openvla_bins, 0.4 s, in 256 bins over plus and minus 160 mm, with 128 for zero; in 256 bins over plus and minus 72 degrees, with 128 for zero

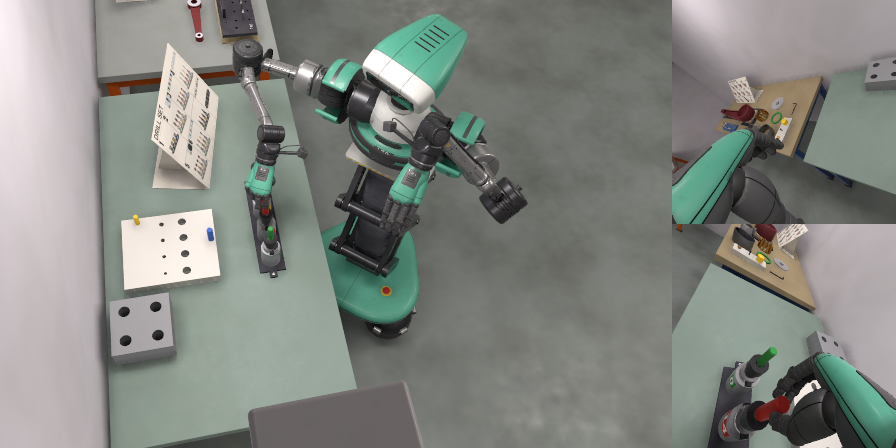R -214 -68 1930, -8 52 85, -26 81 -52, 14, tips 15 31 125, 24 60 126, 6 61 125, -10 42 57, -22 41 52. L 145 -38 1558, -8 52 85, 47 -73 49, 96, tips 15 12 123, 21 -106 124, 4 -106 125, -13 -107 122, -28 -104 102. Base. Camera 1834, 8 -52 -85

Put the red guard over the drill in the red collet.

128 130 131 128 128 128 35 127 120 130 128 133 130 128 130 129 128 128 128 128 128 128 128 128 128 128 128 128 255 128 128 128 128 128 128 128 128 128 128 128 128 128 128 128 128 128 128
